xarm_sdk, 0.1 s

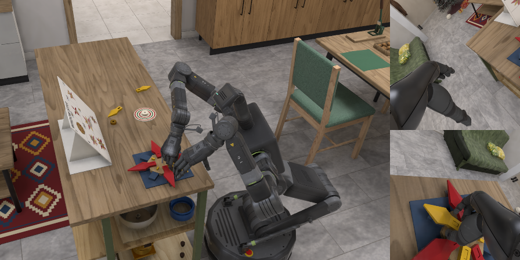R 471 20 819, -1 0 -100, 57 82 0, 23, tips 15 21 124, 15 74 125, 6 43 72, -10 40 61, -21 39 56. L 460 327 1082, 0 0 -100, -100 0 0, 96, tips 15 12 123, 21 -106 124, 4 -106 125, -13 -107 122, -28 -104 102. Base. Camera 719 1315 2103, -20 -75 -63, -98 21 5
right.set_servo_cartesian([470.6, 20.4, 818.5, -179.8, -0.2, 145.3])
right.set_gripper_position(201)
right.move_thumb(14.8, 21.1, 124.4)
right.move_index(15.0, 74.3, 125.1)
right.move_middle(6.4, 43.3, 72.0)
right.move_ring(-10.0, 40.2, 61.4)
right.move_little(-21.3, 39.1, 55.8)
left.set_servo_cartesian([459.6, 327.4, 1082.3, 179.8, -0.1, -90.0])
left.set_gripper_position(850)
left.move_thumb(15.0, 12.1, 123.0)
left.move_index(21.1, -105.7, 124.2)
left.move_middle(4.0, -106.3, 125.3)
left.move_ring(-12.5, -106.9, 121.6)
left.move_little(-28.1, -104.4, 102.2)
base.move(0.0, 0.0, 0.0)

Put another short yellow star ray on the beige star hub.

right.set_servo_cartesian([474.7, 12.6, 856.4, -179.8, 0.2, 143.8])
right.set_gripper_position(228)
right.move_thumb(14.8, 20.1, 124.4)
right.move_index(15.0, 74.3, 126.1)
right.move_middle(6.4, 43.3, 74.1)
right.move_ring(-10.1, 40.1, 63.0)
right.move_little(-21.3, 39.1, 57.3)
left.set_servo_cartesian([459.3, 327.4, 1082.7, 179.9, -0.1, -90.0])
left.move_thumb(15.0, 12.0, 123.1)
left.move_middle(4.0, -106.2, 125.3)
base.move(0.1, 0.0, 0.0)
